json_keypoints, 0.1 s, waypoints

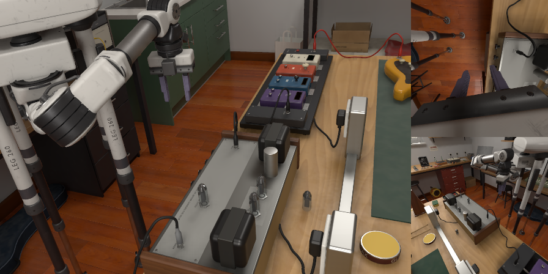R 368 326 255, -1 0 -100, 50 87 0, 46. Camera 1265 75 683, -81 28 -52, 39 91 -11
{"arm": {"points": [368.7, 325.9, 375.1, 351.3, 297.5, 255.2, 384.2, 355.1, 255.1]}}

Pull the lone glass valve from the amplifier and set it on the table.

{"arm": {"points": [395.2, 319.6, 370.8, 375.8, 292.6, 250.8, 414.1, 346.7, 250.8]}}
